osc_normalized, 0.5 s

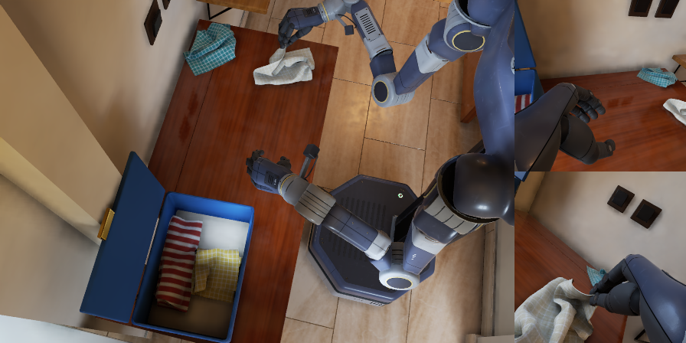R 499 -332 84, 44 32 -84, 77 34 53, 0, tips 17 42 126, 23 52 126, 8 49 127, -12 47 122, -28 49 110. L 450 97 183, 2 -67 -75, -100 -3 0, 42, tips 15 -18 124, 21 -75 125, 4 -76 125, -13 -76 122, -28 -77 109. Base. Camera 401 558 1233, 7 -37 -93, -97 -23 2

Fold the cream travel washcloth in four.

[0.021, 0.088, 0.329, 0.138, 0.204, -0.158, 1.00, 0.000, 0.000, 0.000, 0.000, 0.000, 0.000, 0.000, 0.000, 0.000, 0.000, 0.000, 0.000, 0.000, 0.000, 0.000, 0.011, -0.014, -0.017, -0.071, -0.007, 0.060, 0.13, 0.000, 0.000, 0.000, 0.000, 0.000, 0.000, 0.000, 0.000, 0.000, 0.000, 0.000, 0.000, 0.000, 0.000, 0.000, 0.000, 0.000, 0.000]
